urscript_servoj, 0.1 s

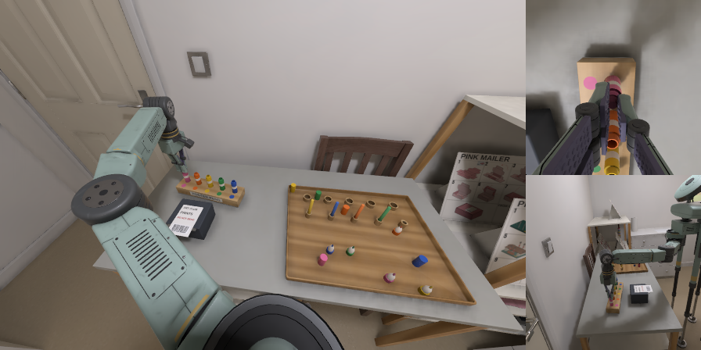R joints -65 98 87 54 85 97 110, 750 411 118, 0 0 -100, 99 -16 0, 7. Torso joints 605. Base. Camera 239 11 581, 73 10 -67, 13 -99 0
servoj([-1.1395, 1.7112, 1.5150, 0.9404, 1.4917, 1.6992, 1.9199])
rq_move(239)
set_torso([0.605])
set_base([0.000, 0.000, 0.0000])

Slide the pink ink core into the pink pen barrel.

rq_move(244)
